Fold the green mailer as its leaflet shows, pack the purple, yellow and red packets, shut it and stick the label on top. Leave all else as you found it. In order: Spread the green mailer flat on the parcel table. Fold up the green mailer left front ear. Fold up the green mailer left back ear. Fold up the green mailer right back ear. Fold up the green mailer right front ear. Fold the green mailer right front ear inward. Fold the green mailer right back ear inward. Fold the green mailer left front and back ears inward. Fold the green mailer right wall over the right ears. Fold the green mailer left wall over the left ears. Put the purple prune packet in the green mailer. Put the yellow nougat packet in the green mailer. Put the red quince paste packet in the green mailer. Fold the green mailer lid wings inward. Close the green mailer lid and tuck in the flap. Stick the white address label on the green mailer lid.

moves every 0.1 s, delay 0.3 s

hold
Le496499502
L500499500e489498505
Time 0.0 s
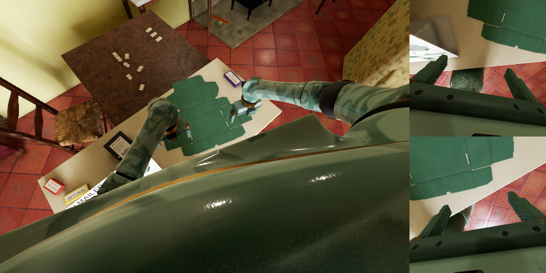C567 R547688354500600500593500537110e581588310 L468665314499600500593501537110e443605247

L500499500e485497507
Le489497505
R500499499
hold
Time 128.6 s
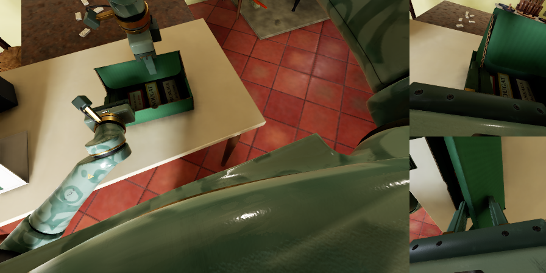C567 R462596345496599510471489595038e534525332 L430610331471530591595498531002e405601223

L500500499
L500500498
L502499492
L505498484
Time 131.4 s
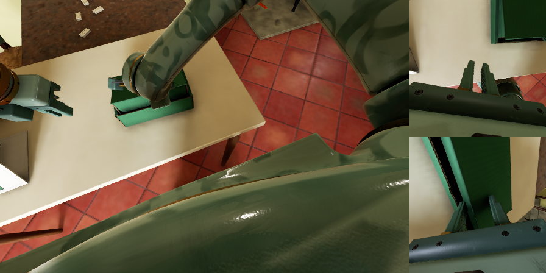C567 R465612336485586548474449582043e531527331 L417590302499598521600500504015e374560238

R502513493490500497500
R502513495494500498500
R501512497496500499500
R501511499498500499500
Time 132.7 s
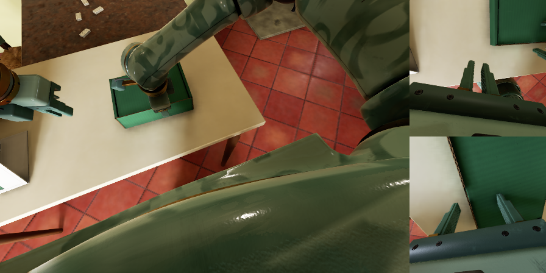C567 R466622331492597523470476592071e532534332 L417590302499598521600500504015e374560239

R501471535516492524500
R500482541518491527492
R500487542519490529500
R500487542520490530491
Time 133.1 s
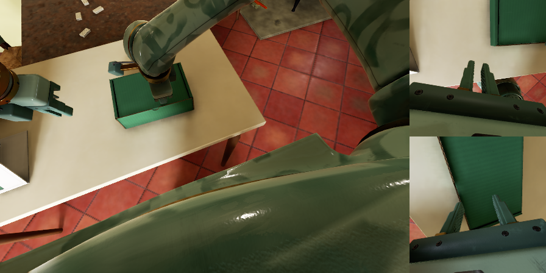C567 R466609336480594529470466589056e542528334 L418590302499598521600500504015e374559238

R500487542520490530500
R500487540519490529495
R502490533516491524500
R503494524512494517500
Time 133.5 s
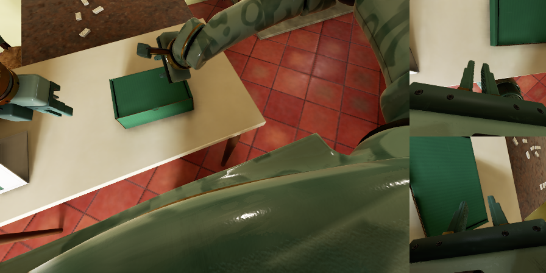C567 R466602353441567546479433571039e565539335 L418590302499598521600500504015e374559238

R502497513507497509500
hold
R500499500501500501500
hold
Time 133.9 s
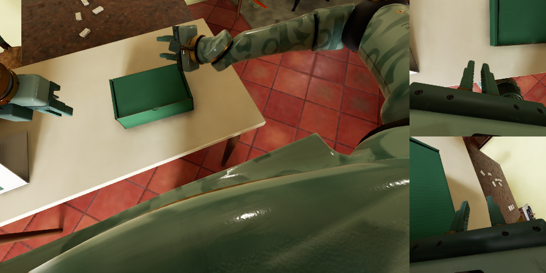C567 R466598367419532549497415552034e578557328 L418590302499598521600500504015e374559238

hold
R500500500
B502502505
B506505513
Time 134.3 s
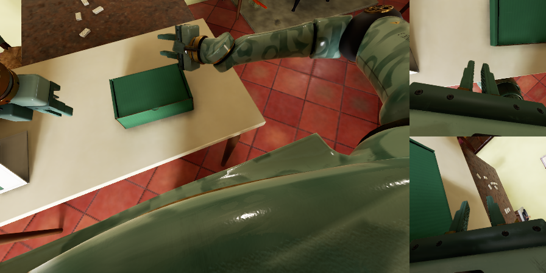C567 R467598368418529549499414550034e579560327 L418590302499598521600500504015e374559238

B510508522
B513512531
B516515539
B519518546
